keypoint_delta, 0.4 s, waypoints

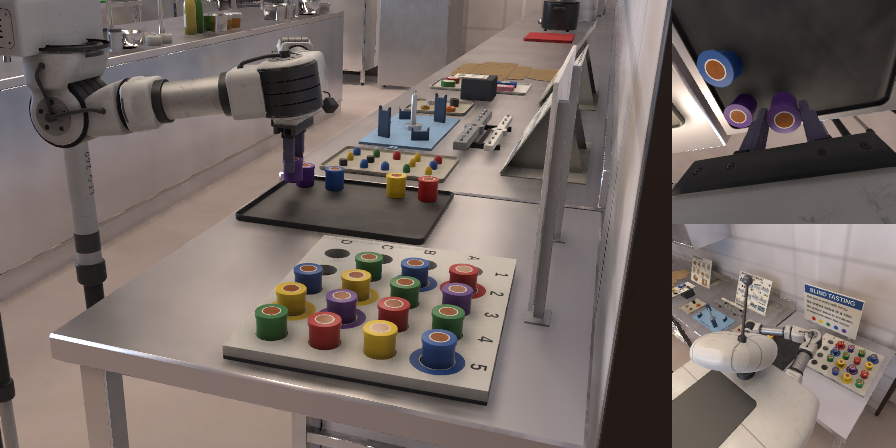R -81 415 1494, -1 100 0, -30 0 -95, 42. Base. Camera 487, 1 34 94, 100 -2 0

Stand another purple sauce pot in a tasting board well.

R513463429496501490502501509 B500500500
